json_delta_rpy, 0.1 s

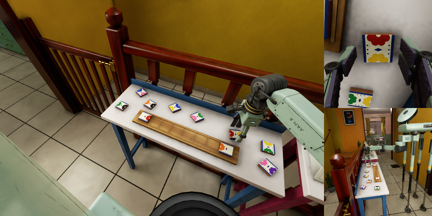R 690 -49 35, 0 0 -100, 93 36 0, 65. Base. Camera 223 41 572, 57 35 -74, 52 -85 0

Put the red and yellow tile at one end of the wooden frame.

{"arm": {"position": {"x": 0.0, "y": 0.1, "z": -3.4}, "grip": 0.46}}
